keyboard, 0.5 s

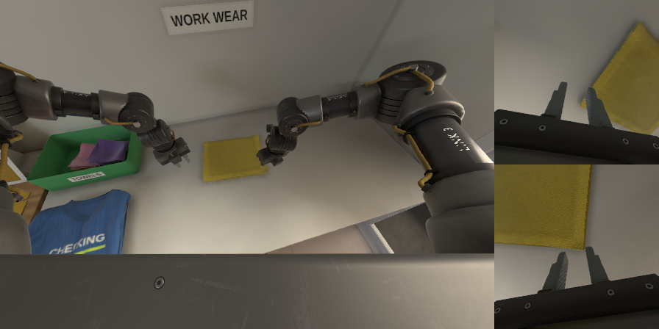R 85 570 398, -11 96 26, 90 -1 44, 30. L -268 563 392, 5 98 18, 86 -13 49, 32. Base. Head 0 56. Camera 669, 0 83 56, 100 0 0

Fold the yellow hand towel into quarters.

R> a38 f3 s3 k5 e30 j5 z4 L> a4 r5 w14 k6 e27 j4
